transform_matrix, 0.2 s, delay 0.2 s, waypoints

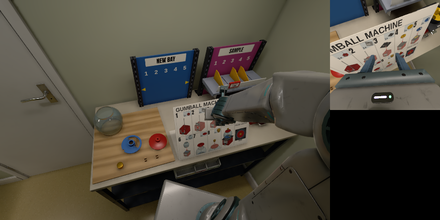R 457 59 251, 57 -3 -82, 15 -98 14, 60. Base. Head 15 49. Camera -1 171 765, 64 18 -75, 27 -96 0
matrix: 0.806 0.148 0.573 0.457 0.204 -0.978 -0.033 0.059 0.556 0.143 -0.819 0.251; gripper: 0.060
base: 0.000 0.000 0.000
head: 0.270 0.851

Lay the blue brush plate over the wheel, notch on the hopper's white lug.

matrix: 0.836 0.076 0.543 0.409 0.157 -0.982 -0.103 0.148 0.526 0.172 -0.833 0.259
base: 0.000 0.000 -0.001
head: 0.269 0.851
